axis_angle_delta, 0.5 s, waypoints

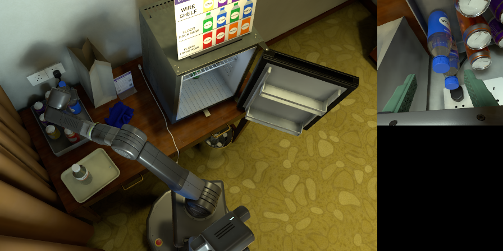R 550 605 983, 49 12 -86, -24 97 0, 66. Base. Camera -166 204 2343, 38 -10 -92, -6 -99 9

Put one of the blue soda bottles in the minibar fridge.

position: 1.2 0.4 -2.4; gripper: 4.8
